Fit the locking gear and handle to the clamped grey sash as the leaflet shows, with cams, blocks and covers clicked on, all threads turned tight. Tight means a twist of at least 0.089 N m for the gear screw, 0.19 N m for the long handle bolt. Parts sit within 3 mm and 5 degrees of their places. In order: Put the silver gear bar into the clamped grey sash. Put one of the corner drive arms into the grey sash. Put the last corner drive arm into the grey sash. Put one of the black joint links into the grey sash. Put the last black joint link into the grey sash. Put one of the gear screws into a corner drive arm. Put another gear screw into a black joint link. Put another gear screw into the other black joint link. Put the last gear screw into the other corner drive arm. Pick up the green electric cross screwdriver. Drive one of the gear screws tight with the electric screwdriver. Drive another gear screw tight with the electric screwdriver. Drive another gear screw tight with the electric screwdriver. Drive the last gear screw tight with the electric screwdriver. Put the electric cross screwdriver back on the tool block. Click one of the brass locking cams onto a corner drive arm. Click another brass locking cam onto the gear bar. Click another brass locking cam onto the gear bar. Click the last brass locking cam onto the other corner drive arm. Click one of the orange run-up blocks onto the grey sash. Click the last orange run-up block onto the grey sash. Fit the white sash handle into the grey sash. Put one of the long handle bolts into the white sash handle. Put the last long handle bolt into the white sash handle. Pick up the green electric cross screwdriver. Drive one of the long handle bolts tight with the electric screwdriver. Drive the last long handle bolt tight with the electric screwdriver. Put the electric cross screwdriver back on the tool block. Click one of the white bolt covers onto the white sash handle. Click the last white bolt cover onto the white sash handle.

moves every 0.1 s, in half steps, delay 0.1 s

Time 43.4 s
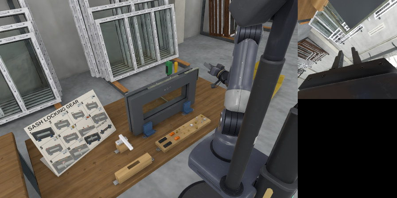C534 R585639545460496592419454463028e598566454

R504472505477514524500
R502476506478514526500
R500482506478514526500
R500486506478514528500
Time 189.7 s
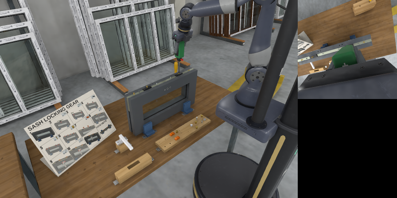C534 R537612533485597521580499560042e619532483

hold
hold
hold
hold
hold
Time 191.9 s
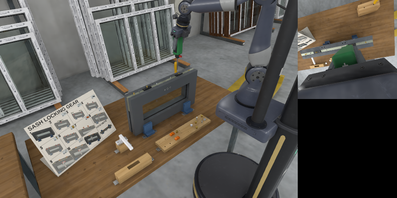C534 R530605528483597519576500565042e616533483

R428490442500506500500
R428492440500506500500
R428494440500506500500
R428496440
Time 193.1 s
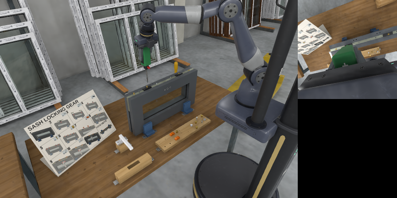C534 R488605494485597520580499560042e582546479

hold
hold
hold
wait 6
R503508501
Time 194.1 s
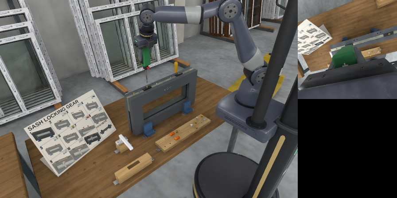C534 R488605494485597520580500560042e582546479

R500518500
R500520500
R502516499
R503514501
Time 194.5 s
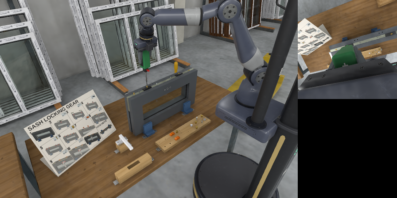C534 R487610494485597520580500560042e581547479

R503516501
R504514500
R502520499
hold
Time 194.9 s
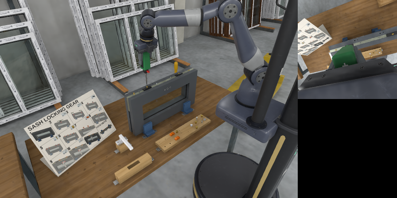C534 R487611494484597521580500560042e581547479

hold
R503520501
R503520501
hold
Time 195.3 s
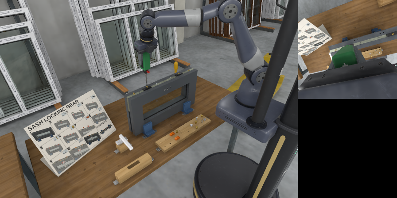C534 R487611494484597521580500560042e581547479

R501520502
hold
R503520501
hold
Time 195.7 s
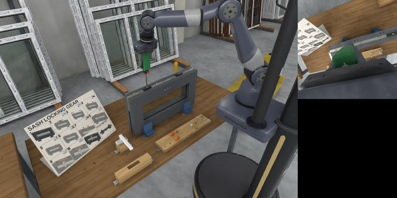C534 R487611494484597521580500560042e581547479

hold
hold
hold
R503518501
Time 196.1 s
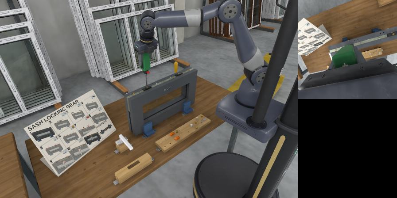C534 R487612494484597521580500560042e581547479

hold
hold
hold
hold
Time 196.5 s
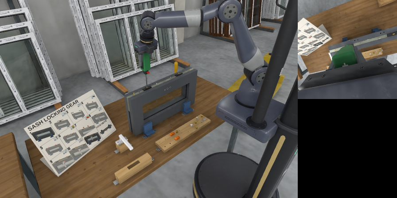C534 R487612494484597521580500560042e581547479

R502516499
hold
hold
hold
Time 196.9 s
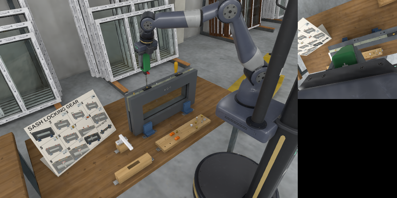C534 R487613494485597521580500560042e581547479

R503514501497502499500
hold
hold
hold
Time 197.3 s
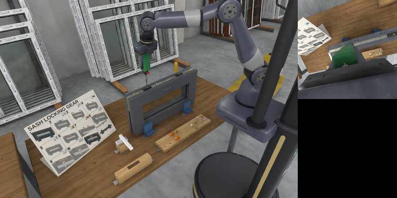C534 R487613494485597521579500561042e581547479

hold
hold
hold
R503506501497502499500
R503500501497500499500
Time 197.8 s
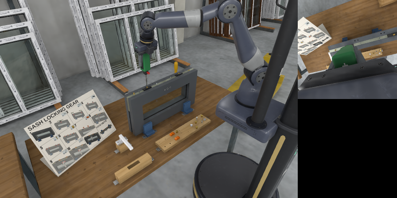C534 R487613494485597521579500561042e581547479

R503496501497498499500
R504494499498494501500
R504488499498490501500
R504482499500490500500
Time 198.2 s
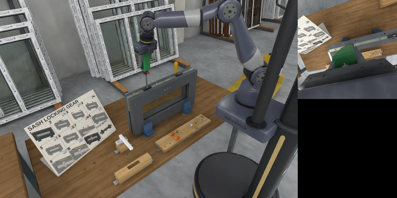C534 R487612494484597519576500565042e582546479

R503476501500492500500
R502472499500494500500
R492472490500494500500
R477476479500492500500
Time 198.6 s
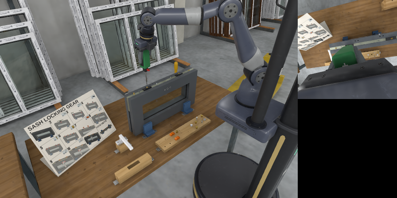C534 R486607493483597518573500569042e581547479

R457480465500488500500
R443482453500484500500
R446490454501480502500
R456500463499478503500
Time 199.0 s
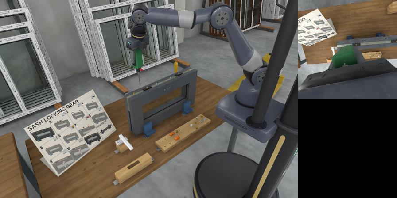C534 R475604484481597516564499577042e571555476

R471510475498480501500
R483516483500484500500
R493510492
hold
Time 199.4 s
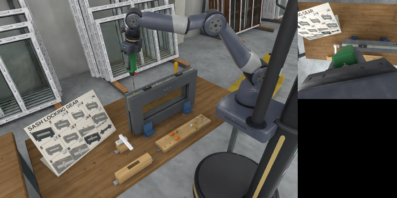C534 R470607480480597514555500584042e567559475

hold
hold
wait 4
R500508500
R497520499
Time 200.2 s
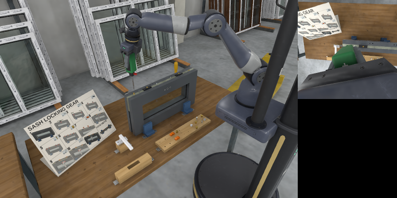C534 R469608480479597514555500584042e566559475

R500520500
R502516499
R504516500
R504518500
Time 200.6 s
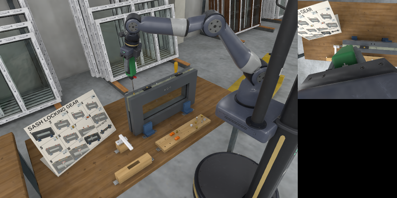C534 R469613480479597514555500584042e566559475

R504518500
R502524499
R500526500
hold
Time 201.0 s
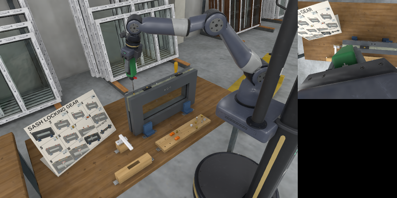C534 R469613480478597514555500584042e567559475

R501526502
R501526502
hold
hold
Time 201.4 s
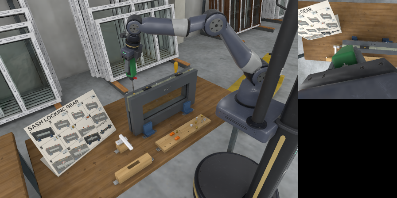C534 R469614480479597514555500584042e567559475

R501524502
hold
hold
hold
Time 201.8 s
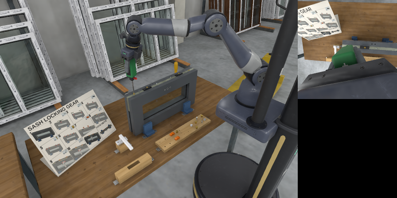C534 R469614480479597514555500584042e567559475

hold
R501522502
hold
hold
